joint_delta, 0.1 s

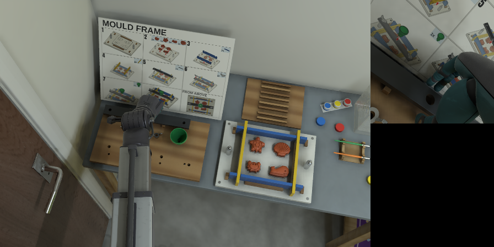R joints -13 77 118 -12 -41 21, 729 149 21, 1 0 -100, 100 -1 1, 47, tips 15 17 122, 23 78 123, 6 78 123, -9 32 79, -18 32 70. Torso joints 672. Base. Camera 165 -93 1318, 40 8 -92, 18 -98 -1

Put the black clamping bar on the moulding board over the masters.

R500500500500500500489t502511500i498494500m498493501r500499500l500501501 B500500500
